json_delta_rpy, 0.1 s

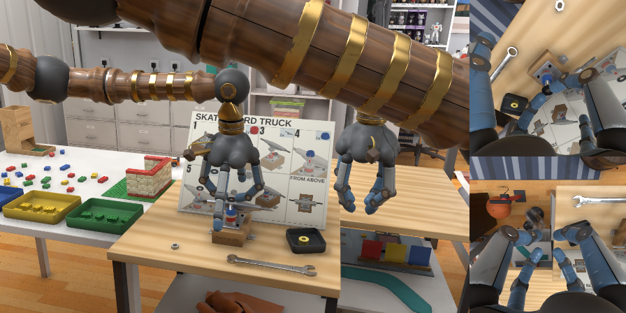R 568 -513 160, 0 0 -100, 68 73 0, 36, tips 0 -27 179, 28 0 179, 0 28 179, -28 0 178. L 588 -212 110, 7 0 -100, -4 100 0, 17, tips 0 18 163, 121 0 174, 0 -19 163, -122 0 174. Base. Camera -274 -456 543, 91 25 -34, 27 -96 2

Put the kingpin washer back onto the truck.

{"right": {"grip": 0.19}, "left": {"position": {"x": -0.1, "y": 0.4, "z": -2.0}, "rotation": {"roll": 0.2, "pitch": -0.1, "yaw": -0.1}, "grip": 0.01}}
